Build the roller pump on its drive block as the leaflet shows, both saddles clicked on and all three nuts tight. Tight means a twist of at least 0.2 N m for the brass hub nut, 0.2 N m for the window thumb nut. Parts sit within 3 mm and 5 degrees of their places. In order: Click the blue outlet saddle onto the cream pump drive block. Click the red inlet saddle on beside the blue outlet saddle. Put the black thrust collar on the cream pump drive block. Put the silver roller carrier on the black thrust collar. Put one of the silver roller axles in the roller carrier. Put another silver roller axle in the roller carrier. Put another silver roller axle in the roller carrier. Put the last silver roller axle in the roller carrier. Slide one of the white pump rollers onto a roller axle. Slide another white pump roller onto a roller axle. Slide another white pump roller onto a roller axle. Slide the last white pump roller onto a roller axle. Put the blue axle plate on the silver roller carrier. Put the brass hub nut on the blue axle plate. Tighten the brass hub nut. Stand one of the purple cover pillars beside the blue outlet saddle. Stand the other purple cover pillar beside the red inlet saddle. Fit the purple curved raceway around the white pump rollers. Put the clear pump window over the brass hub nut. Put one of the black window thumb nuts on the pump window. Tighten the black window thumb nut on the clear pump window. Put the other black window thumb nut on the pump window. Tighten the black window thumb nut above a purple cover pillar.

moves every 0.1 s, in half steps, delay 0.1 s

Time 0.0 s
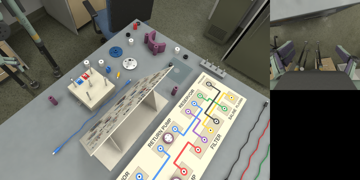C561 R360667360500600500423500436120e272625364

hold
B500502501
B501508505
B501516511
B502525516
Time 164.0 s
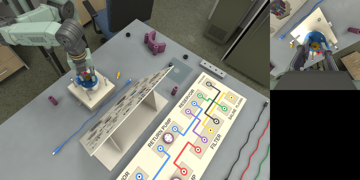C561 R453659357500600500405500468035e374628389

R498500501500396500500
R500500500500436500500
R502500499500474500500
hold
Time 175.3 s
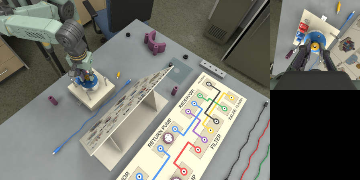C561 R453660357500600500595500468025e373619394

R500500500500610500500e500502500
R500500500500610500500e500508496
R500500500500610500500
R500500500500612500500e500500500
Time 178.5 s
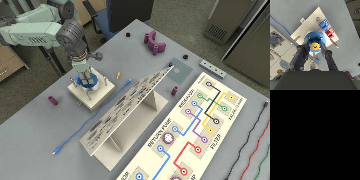C561 R453660357500600500473500596035e374628390

R500500500500388500500e499496503
R500500500500390500500
R500500500500390500500e499494503
R500500500500390500500e499494503
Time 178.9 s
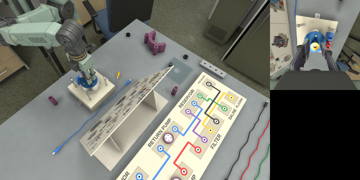C561 R453660357500600500411500546035e374628389

R500500500500388500500e500502500
R500500500500390500500e500498500
R500500500500390500500
R500498500500390500500
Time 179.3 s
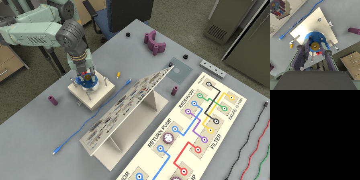C561 R453660357500600500406500467035e374628390

R500500500500396500500
R500502500500434500500
hold
hold
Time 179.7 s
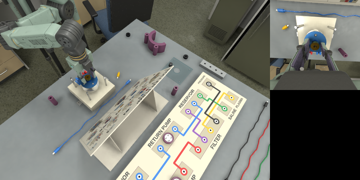C561 R453660357500600500441500419035e374632388

R502500499500500500465
hold
hold
hold
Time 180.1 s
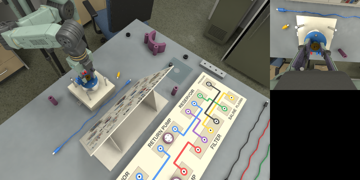C561 R453660357500600500441500419027e375632388

hold
hold
R500500500500508500500
R500500500500546500500e497482508
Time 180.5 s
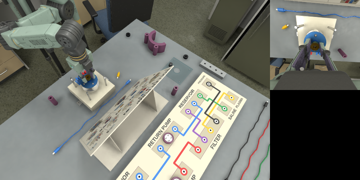C561 R453660357500600500441500420026e375632388

R500500500500586500500
R501500502500608500500
R501500502500608500500
R501500502500612500500
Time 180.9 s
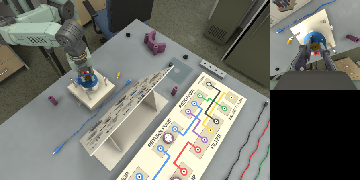C561 R453660357500600500405500469026e374628390

R501500502500610500500
R501500502500610500500
R501500502500612500500e499462520
R503500501500612500500e501476513
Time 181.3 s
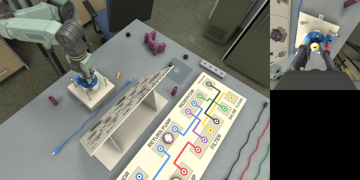C561 R452660357500600500412500548026e373622393

R502500499500610500500e502492504
R502500499502610499500e501502497
R502500499500610500500e500500500
R502500499500610500500e501504497
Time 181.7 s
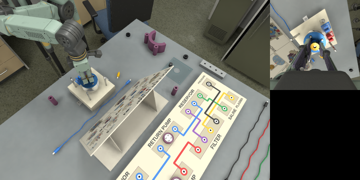C561 R452660357500600500474500597026e373619394

R502500499500612500500e501502497
R502500499500610500500e501504497
R502500499500610500500e502502499
R502500499500612500500e501496502
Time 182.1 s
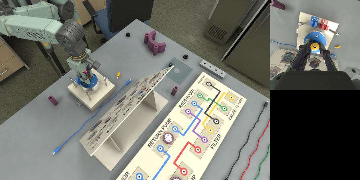C561 R452660357500600500552500585026e373619394

R502500499500612500500e500500500
R502500499500610500500e500500500
R502500499500610500500e499506498
R499500498500610500500
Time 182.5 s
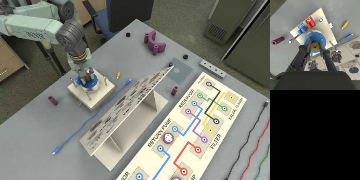C561 R453660357500600500598500520026e373619394

R499500498500610500500e500502500
R499500498500612500500e500500500
R500500500500612500500e500506496
R500500500500610500500e500498500
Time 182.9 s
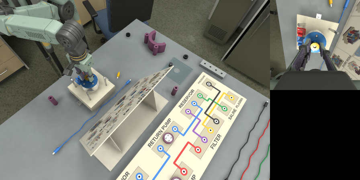C561 R453660357500600500582500443026e373619394

R500500500500614500500e500498500
R500500500500612500500e499496503
R500500500500604500500
R500500500500566500500
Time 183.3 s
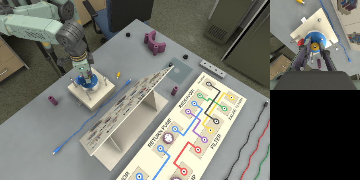C561 R453660357500600500515500401026e373618394

hold
hold
hold
R500500500500500500510
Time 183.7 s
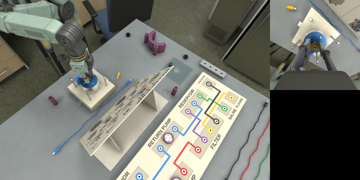C561 R453660357500600500495500400026e373616396

R500500500500500500509
hold
hold
R500500500500476500500
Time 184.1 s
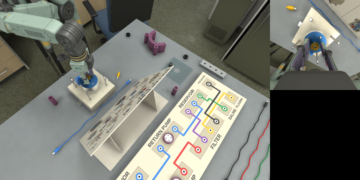C561 R453660357500600500495500400035e373616396

R500500500500432500500
R500500500500402500500e501536480
R500500500500392500500
R500500500500390500500
